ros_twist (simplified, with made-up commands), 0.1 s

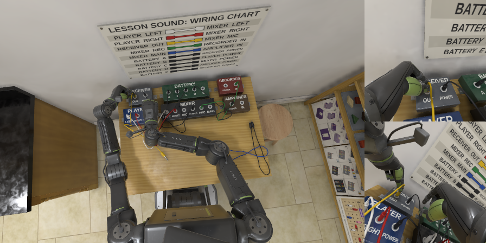R 585 164 969, 48 5 -87, 87 6 48, 6, tips 15 32 125, 16 61 126, 6 43 74, -10 40 66, -21 39 60. L 676 260 916, 15 -59 -79, -97 -23 -1, 0, tips 15 -37 126, 18 -51 126, 6 -44 68, -10 -42 60, -22 -41 54. Base. Camera 272 8 1965, 21 -1 -98, -7 -100 0

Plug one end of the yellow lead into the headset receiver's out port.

right_twist: {linear: {x: 0.000, y: 0.000, z: 0.000}, angular: {x: 0.00, y: 0.00, z: 0.00}}
right_gripper: {position: 0.006}
right_thumb: {thumb_x: 0.000, thumb_y: 0.000, thumb_z: 0.000}
right_index: {index_x: 0.000, index_y: 0.000, index_z: 0.000}
right_middle: {middle_x: 0.000, middle_y: 0.000, middle_z: 0.000}
right_ring: {ring_x: 0.000, ring_y: 0.000, ring_z: 0.000}
right_little: {little_x: 0.000, little_y: 0.000, little_z: 0.000}
left_twist: {linear: {x: 0.003, y: -0.003, z: -0.034}, angular: {x: 0.00, y: 0.00, z: 0.00}}
left_gripper: {position: 0.000}
left_thumb: {thumb_x: 0.000, thumb_y: 0.000, thumb_z: 0.000}
left_index: {index_x: 0.000, index_y: 0.000, index_z: 0.000}
left_middle: {middle_x: 0.000, middle_y: 0.000, middle_z: 0.000}
left_ring: {ring_x: 0.000, ring_y: 0.000, ring_z: 0.000}
left_little: {little_x: 0.000, little_y: 0.000, little_z: 0.000}
cmd_vel: {linear: {x: 0.000, y: 0.000}, angular: {z: 0.00}}
